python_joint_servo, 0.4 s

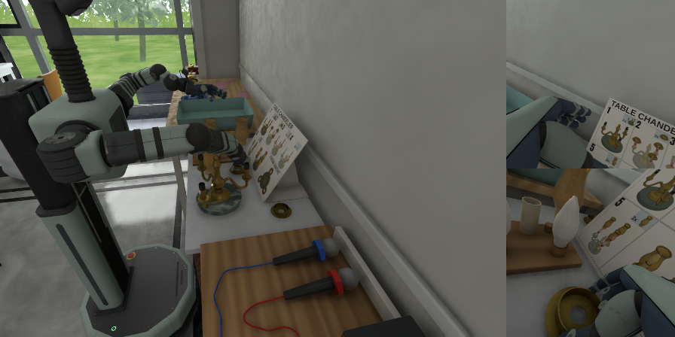R joints 93 -6 52 66 14 -5 -34, 529 166 19, -23 31 -92, 80 59 0, 37, tips 13 4 105, 13 71 106, 5 37 58, -9 34 52. L joints 118 97 86 143 50 30 16, 468 297 317, 67 -62 -40, -69 -73 -2, 81, tips 13 10 103, 18 -89 104, 3 -89 105, -11 -90 102. Torso joints 665. Base. Camera 386 -788 648, 18 81 -55, 98 -21 1
right.servo_j([1.617, -0.104, 0.902, 1.143, 0.237, -0.081, -0.600])
right.gripper.move(0.037)
right.move_thumb(0.013, 0.004, 0.105)
right.move_index(0.013, 0.071, 0.106)
right.move_middle(0.005, 0.037, 0.058)
right.move_ring(-0.009, 0.034, 0.052)
left.servo_j([2.061, 1.692, 1.493, 2.490, 0.873, 0.521, 0.279])
left.gripper.move(0.081)
left.move_thumb(0.013, 0.010, 0.103)
left.move_index(0.018, -0.089, 0.104)
left.move_middle(0.003, -0.089, 0.105)
left.move_ring(-0.011, -0.090, 0.102)
torso.move(0.665)
base.move(0.000, 0.000, 0.000)

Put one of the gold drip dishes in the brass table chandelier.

right.servo_j([1.674, -0.088, 0.921, 1.193, 0.261, -0.086, -0.573])
right.gripper.move(0.022)
right.move_thumb(0.013, 0.018, 0.104)
right.move_index(0.014, 0.058, 0.105)
right.move_middle(0.005, 0.037, 0.055)
right.move_ring(-0.009, 0.034, 0.049)
left.servo_j([2.061, 1.693, 1.493, 2.491, 0.873, 0.521, 0.279])
